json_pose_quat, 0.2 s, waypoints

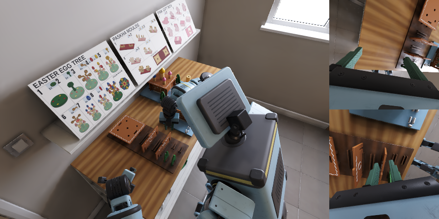R 469 -56 993, 0 1 -100, -91 -42 0, 26. L 463 343 1039, 26 -31 -91, 5 -94 33, 110. Base. Camera 154 500 1858, 36 -57 -74, -86 -51 -1
{"right": {"position": [0.469, -0.056, 0.993], "rotation": [0.002, -0.842, 0.539, 0.003], "gripper": 0.026}, "left": {"position": [0.463, 0.343, 1.039], "rotation": [0.165, 0.977, 0.047, 0.125], "gripper": 0.110}, "base": [0.000, 0.000, 0.000]}

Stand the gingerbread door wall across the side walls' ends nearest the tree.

{"right": {"position": [0.467, -0.016, 0.984], "rotation": [0.002, -0.776, 0.631, 0.003]}}
